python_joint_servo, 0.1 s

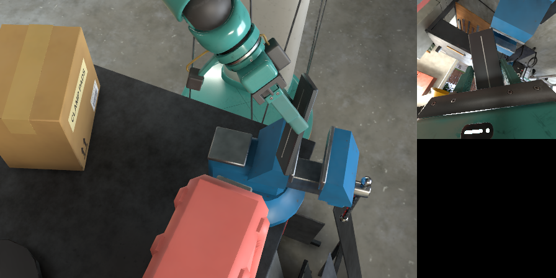R joints -57 24 28 15 64 -36 -85, 657 263 313, 8 69 -72, -75 -44 -50, 60. Torso joints 783. Camera 1091 314 973, -45 -20 -87, -39 92 -1
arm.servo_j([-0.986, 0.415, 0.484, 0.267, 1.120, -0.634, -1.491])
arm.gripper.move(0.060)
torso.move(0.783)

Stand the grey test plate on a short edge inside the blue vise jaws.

arm.servo_j([-1.026, 0.439, 0.475, 0.234, 1.061, -0.631, -1.403])
arm.gripper.move(0.050)
